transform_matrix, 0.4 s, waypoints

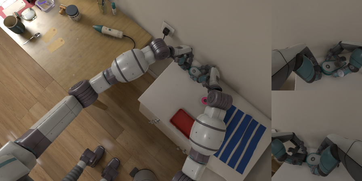R 953 -167 875, 8 58 -81, 99 -13 1, 30, tips 21 22 154, 22 91 155, 8 54 93. L 962 -95 873, -8 -58 -81, -99 13 1, 13, tips 22 -34 154, 23 -80 155, 8 -55 93. Base. Camera 507 -50 1791, 16 12 -98, 58 -81 0
right matrix: 0.105 0.991 0.085 0.953 0.806 -0.134 0.576 -0.167 0.582 0.008 -0.813 0.875; gripper: 0.030; thumb: 0.021 0.022 0.154; index: 0.022 0.091 0.155; middle: 0.008 0.054 0.093
left matrix: -0.100 -0.992 -0.080 0.962 -0.803 0.128 -0.582 -0.095 0.587 0.006 -0.809 0.873; gripper: 0.013; thumb: 0.022 -0.034 0.154; index: 0.023 -0.080 0.155; middle: 0.008 -0.055 0.093
base: 0.000 0.000 0.000

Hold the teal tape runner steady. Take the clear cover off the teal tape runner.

right matrix: 0.105 0.991 0.084 0.953 0.806 -0.134 0.576 -0.166 0.582 0.008 -0.813 0.879; gripper: 0.012; thumb: 0.026 0.065 0.141; index: 0.029 0.049 0.141; middle: 0.009 0.054 0.086
left matrix: -0.100 -0.992 -0.080 0.962 -0.803 0.128 -0.582 -0.095 0.587 0.006 -0.809 0.857; gripper: 0.000; thumb: 0.026 -0.070 0.139; index: 0.030 -0.044 0.139; middle: 0.008 -0.055 0.086
